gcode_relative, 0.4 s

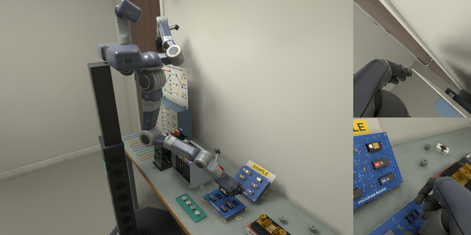R 343 -485 72, 24 14 -96, 54 -84 2, 30, tips 16 16 107, 16 78 107, 6 44 74, -10 40 66, -21 39 60. L 392 382 645, 0 0 -100, -25 -97 0, 96, tips 15 12 123, 21 -106 124, 4 -106 125, -13 -107 122, -28 -104 102. Base. Camera -238 -1166 846, 38 84 -39, 90 -43 -5

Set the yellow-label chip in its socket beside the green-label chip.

T1 G91 G1 X19.4 Y27.2 Z7.4 A-0.5 B1.1 C16.4 S30.1
